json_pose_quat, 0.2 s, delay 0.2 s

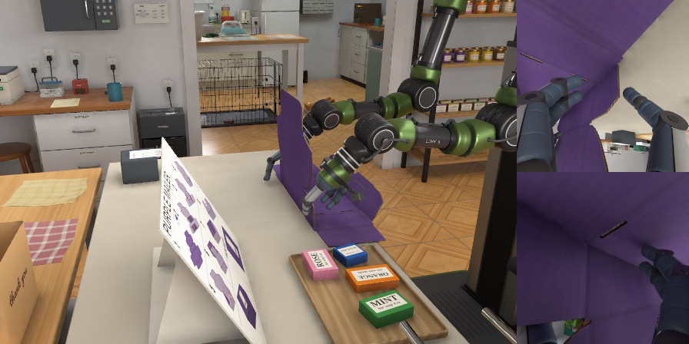R 659 -87 26, 41 47 -79, -76 65 0, 98, tips 0 -59 145, 12 57 147, -12 56 147. L 652 177 57, 17 -46 -87, 90 43 -5, 53, tips 0 36 145, 12 -34 146, -12 -35 147. Base. Camera 1018 1158 545, -20 -91 -36, -98 22 -1
{"right": {"position": [0.659, -0.087, 0.026], "rotation": [0.298, -0.396, 0.858, 0.135], "gripper": 0.098, "thumb": [0.000, -0.059, 0.145], "index": [0.012, 0.057, 0.147], "middle": [-0.012, 0.056, 0.147]}, "left": {"position": [0.652, 0.177, 0.057], "rotation": [0.201, 0.510, 0.822, -0.155], "gripper": 0.053, "thumb": [0.000, 0.036, 0.145], "index": [0.012, -0.034, 0.146], "middle": [-0.012, -0.035, 0.147]}, "base": [0.000, 0.000, 0.000]}

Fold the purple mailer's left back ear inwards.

{"right": {"position": [0.657, -0.087, 0.010], "rotation": [0.304, -0.393, 0.860, 0.116], "gripper": 0.096, "thumb": [0.000, -0.058, 0.146], "index": [0.012, 0.053, 0.148]}, "left": {"position": [0.590, 0.128, 0.055], "rotation": [0.216, 0.456, 0.851, -0.147], "thumb": [0.000, 0.037, 0.145], "index": [0.012, -0.034, 0.147]}}
